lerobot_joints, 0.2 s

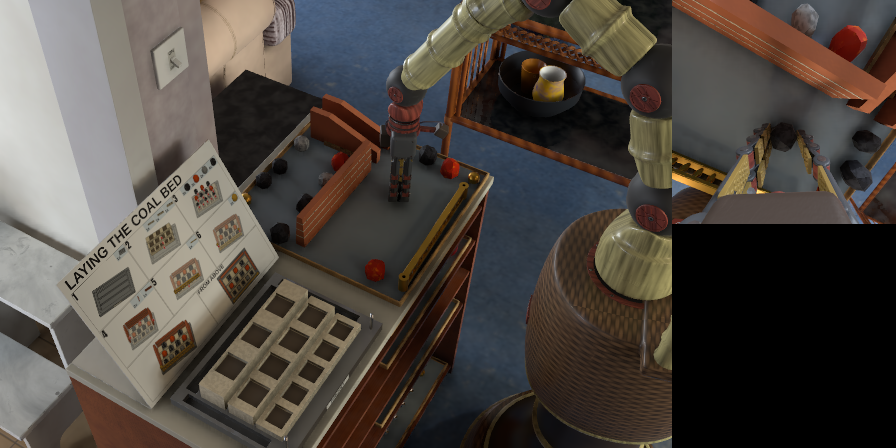R joints 22 20 35 94 1 32 -38, 530 -199 39, 0 1 -100, 27 -96 -1, 40. Torso joints 219. Base. Camera 297 1135 1369, 18 -65 -73, -96 -28 1
{"j1.pos": 21.9, "j2.pos": 19.6, "j3.pos": 34.8, "j4.pos": 93.6, "j5.pos": 0.6, "j6.pos": 32.1, "j7.pos": -38.2, "grip.pos": 31, "t1.pos": 219.1, "forward.pos": 0.0, "left.pos": 0.0, "turn_left.pos": 0.0}

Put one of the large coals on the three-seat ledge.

{"j1.pos": 21.4, "j2.pos": 18.3, "j3.pos": 34.2, "j4.pos": 94.1, "j5.pos": 0.6, "j6.pos": 33.5, "j7.pos": -37.6, "grip.pos": 23, "t1.pos": 219.1, "forward.pos": 0.1, "left.pos": 0.0, "turn_left.pos": 0.0}
